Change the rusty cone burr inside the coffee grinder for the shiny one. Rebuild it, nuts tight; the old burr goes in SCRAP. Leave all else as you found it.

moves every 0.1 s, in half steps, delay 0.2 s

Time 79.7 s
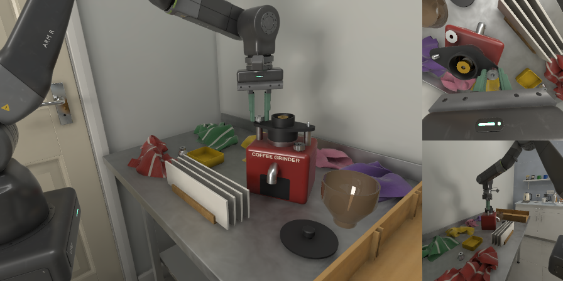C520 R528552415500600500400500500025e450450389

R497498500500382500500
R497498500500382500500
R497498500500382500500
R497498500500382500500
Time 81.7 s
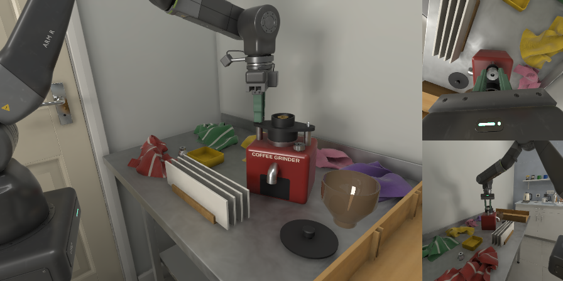C520 R528551415500600500523500597025e450450389

R497498500500538500500
R499500499500592500500
R499500499500614500500
R499498499500618500500
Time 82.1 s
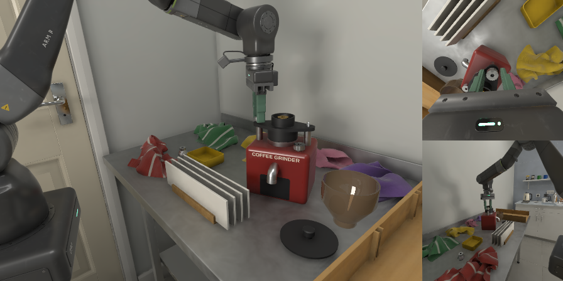C520 R528551415500600500504500600035e450450389

R499498499500618500500
R499498499500618500500
R499498499500618500500
R499498499500618500500
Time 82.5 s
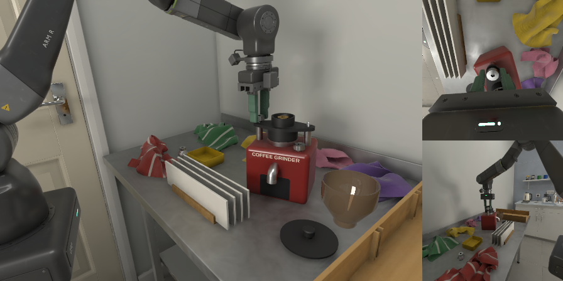C520 R528551415500600500579500561033e450450389

R499498499500618500500
R499498499500618500500
R497500500500618500500
R497500500500616500500
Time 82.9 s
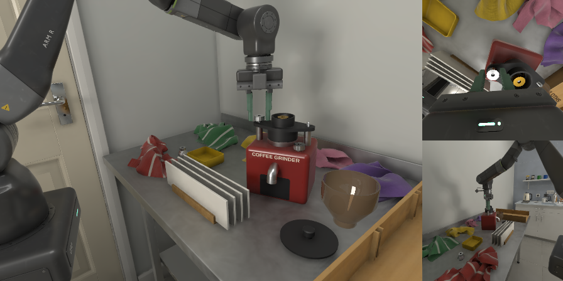C520 R528551415500600500597500476033e450450389

R499498499500616500500
R499498499501618499500
R499498499501618499500
R499498499500618500500
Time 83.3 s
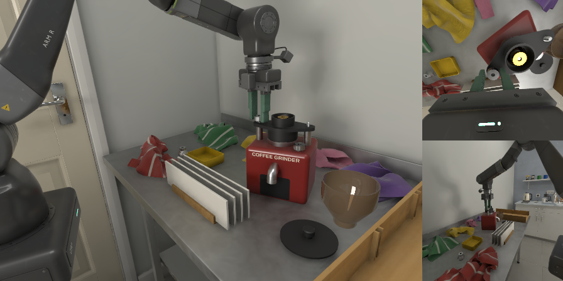C520 R528551415500600500542500409033e450450389

R499498499500618500500
R497500500500618500500
R497498500500618500500
R499498499500618500500
